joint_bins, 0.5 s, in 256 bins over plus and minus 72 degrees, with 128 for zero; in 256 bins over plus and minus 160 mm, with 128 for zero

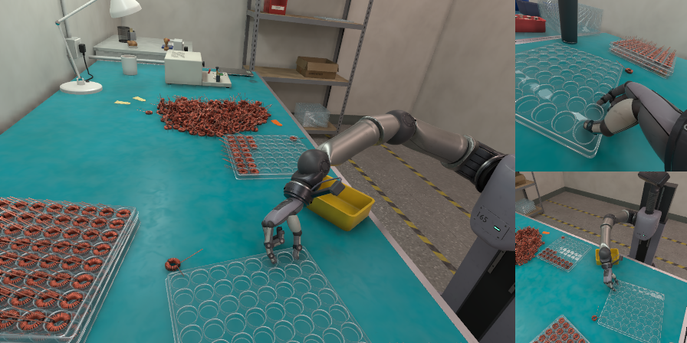R joints 111 10 50 51 -26 -32 18, 682 59 15, -8 58 -81, 99 13 -1, 22, tips 13 14 105, 13 60 105, 5 37 56, -8 35 50. Torso joints 492. Camera 861 469 449, -22 -84 -49, -98 19 11

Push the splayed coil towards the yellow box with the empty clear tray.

127 127 128 123 128 126 127 21 129 130 128 128 128 128 128 128 128 128 128 129 128
